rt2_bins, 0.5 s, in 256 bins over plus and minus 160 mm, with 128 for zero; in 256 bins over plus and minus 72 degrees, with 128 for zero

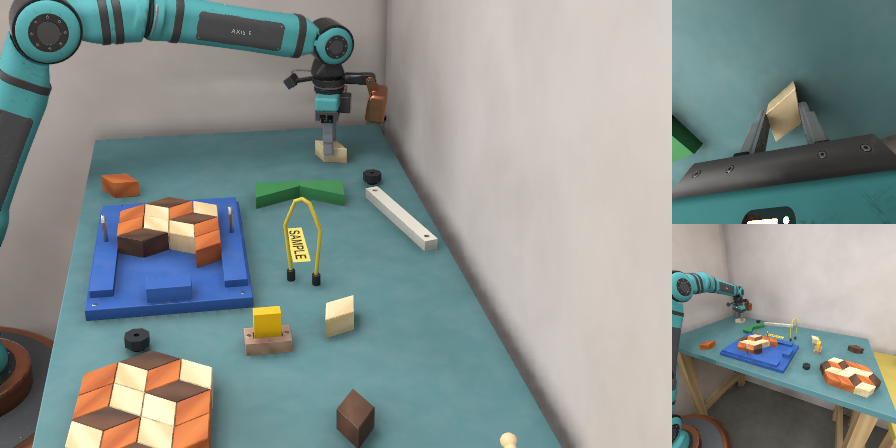R 857 -51 32, 0 0 -100, 50 86 0, 41. Base. Camera 111 -1746 757, 37 82 -44, 91 -41 0

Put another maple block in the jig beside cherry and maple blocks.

0 103 107 152 128 128 126 186 128 128 128
